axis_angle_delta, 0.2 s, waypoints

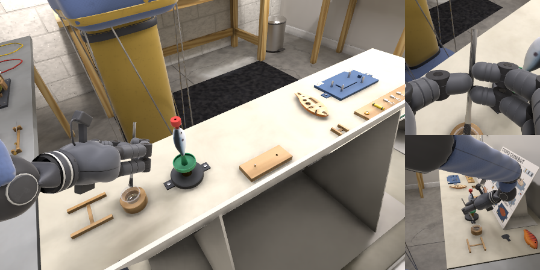R 616 -178 125, -55 62 -56, 74 67 0, 0, tips 0 -12 159, 15 9 160, -15 8 160. Base. Camera 1036 -198 484, -68 30 -66, 48 87 -10

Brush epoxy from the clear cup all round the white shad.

position: 0.1 0.5 2.7; rotation: -0.37 -0.44 0.82 14.7; gripper: 0.0; thumb: 0.0 0.5 -0.1; index: 0.0 -0.9 -0.7; middle: 0.0 -1.0 -0.8
